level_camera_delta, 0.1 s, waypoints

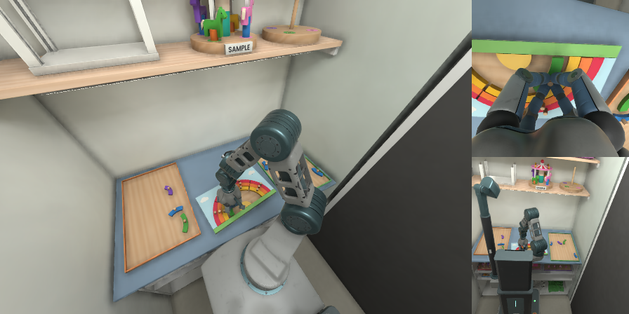R -31 742 367, 1 100 0, -99 1 14, 7, tips 0 -13 157, 13 0 157, 0 13 157, -13 0 157. Base. Camera 788, 0 73 69, 100 0 0

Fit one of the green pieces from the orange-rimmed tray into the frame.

R492509492500500500493t500509496i486500492m500487492r515500491 B500500500
